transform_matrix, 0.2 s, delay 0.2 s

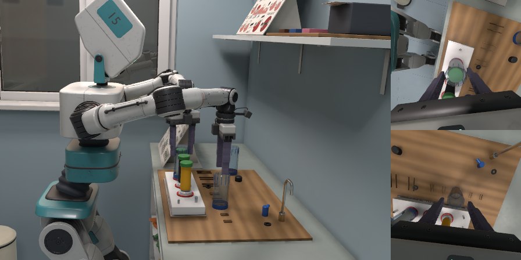R 514 -170 163, 0 0 -100, 8 -100 0, 72. L 379 19 164, -1 0 -100, 90 43 -1, 68. Base. Camera 252 -1618 619, 11 97 -22, 99 -10 5
right matrix: 0.997 0.078 0.000 0.514 0.078 -0.997 0.002 -0.170 0.000 -0.002 -1.000 0.163; gripper: 0.072
left matrix: -0.431 0.902 -0.005 0.379 0.902 0.431 -0.002 0.019 0.001 -0.005 -1.000 0.164; gripper: 0.068
base: 0.000 0.000 0.000

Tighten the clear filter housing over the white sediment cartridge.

right matrix: 0.997 0.077 0.000 0.514 0.077 -0.997 0.002 -0.170 0.000 -0.002 -1.000 0.163
left matrix: -0.964 0.266 -0.004 0.379 0.266 0.964 -0.005 0.019 0.002 -0.006 -1.000 0.165
